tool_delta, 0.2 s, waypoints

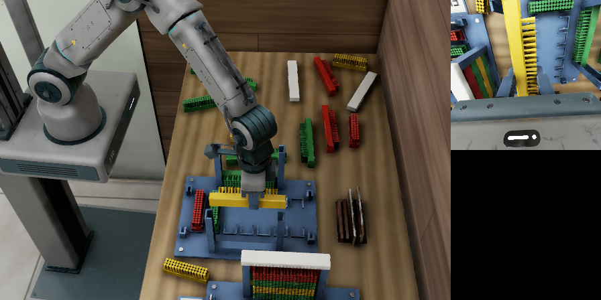R 23 936 682, 0 100 0, 8 0 100, 33. Base. Camera 1928, -3 75 66, 100 4 0

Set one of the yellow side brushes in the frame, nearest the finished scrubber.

R505482504500500500490 B500500500
